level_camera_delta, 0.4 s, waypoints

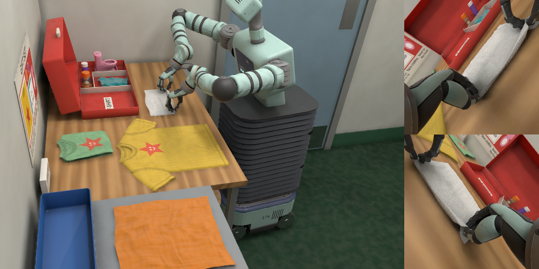R -115 872 1725, 1 100 0, -88 1 -47, 4, tips 14 33 103, 18 49 104, 4 51 104. L -61 871 1535, 0 100 0, 100 0 7, 2, tips 13 -34 103, 18 -48 104, 4 -50 104. Base. Camera 1671, 4 55 84, 100 -7 0

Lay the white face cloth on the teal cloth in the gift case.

R505500501500500500523t499487501i500510501m500508501 L505500501500500500523t499513501i500490501m500492501 B500500500
